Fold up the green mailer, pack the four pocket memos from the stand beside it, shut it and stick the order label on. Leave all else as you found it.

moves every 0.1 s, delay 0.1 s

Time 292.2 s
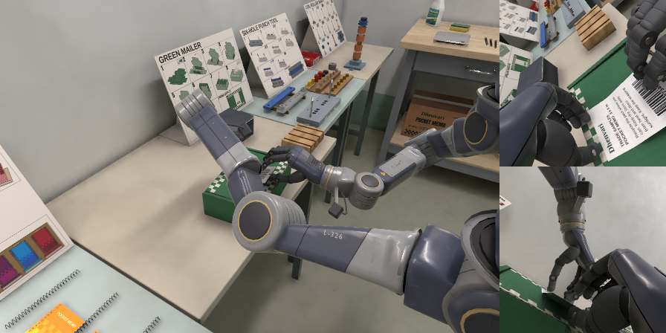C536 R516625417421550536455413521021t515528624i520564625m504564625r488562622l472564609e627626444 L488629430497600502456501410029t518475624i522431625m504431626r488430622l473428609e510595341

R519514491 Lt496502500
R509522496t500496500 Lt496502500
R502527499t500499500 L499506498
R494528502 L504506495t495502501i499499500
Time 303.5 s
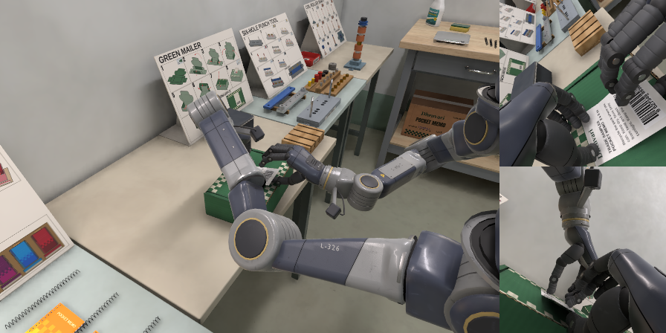C536 R514625418422550539455413522032t515521623i521568625m503568625r488569621l472571610e627629442 L494629428497600501457500410030t515475625i521430625m504431625r487430622l473428609e508600337

Rt500501501
R501500499 L501504498
Rt500502501 L501506497
R501499499
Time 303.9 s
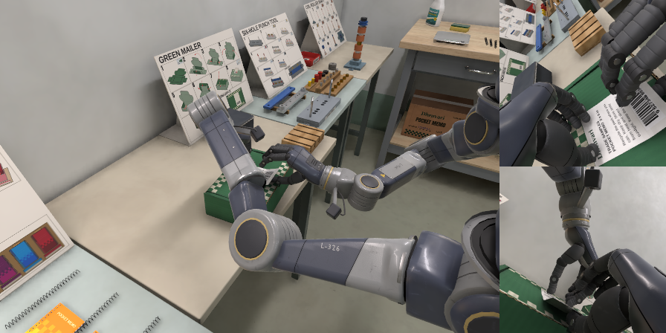C536 R514625418423550539455413522031t515522624i521568625m503568625r488569621l472571610e627629442 L494629428497600502457500410030t515476625i522431625m504431625r487430622l473428609e508600337

Rt500502500 L500507498t500501500i499500500
Rt500502500
hold
Rt499502500 Lt501501500
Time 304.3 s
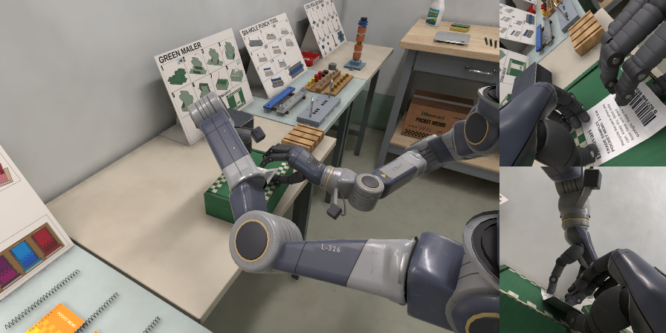C536 R514625418422550539455413522029t515524625i521568625m503568625r488569621l472571610e627629442 L495629428497600502456500410030t514475624i521431625m504431625r487430622l473428609e508600336

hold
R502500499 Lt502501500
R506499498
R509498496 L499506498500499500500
